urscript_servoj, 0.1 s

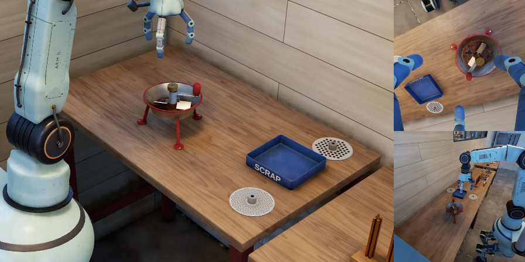R joints -8 -2 94 -2 78 -28, 395 50 329, 0 -1 -100, 81 59 -1, 111, tips 0 -65 147, 54 31 147, -54 31 147. Torso joints 226. Base. Camera -658 -1165 1102, 58 60 -55, 73 -68 2
servoj([-0.1434, -0.0363, 1.6454, -0.0358, 1.3656, -0.4836])
rq_move(56)
set_thumb([0.000, -0.065, 0.147])
set_index([0.054, 0.031, 0.147])
set_middle([-0.054, 0.031, 0.147])
set_torso([0.226])
set_base([0.000, 0.000, 0.0000])

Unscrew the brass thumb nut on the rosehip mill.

servoj([-0.1598, 0.0278, 1.6209, -0.0315, 1.3233, -0.0832])
rq_move(85)
set_thumb([0.000, -0.059, 0.147])
set_index([0.044, 0.025, 0.147])
set_middle([-0.044, 0.025, 0.147])
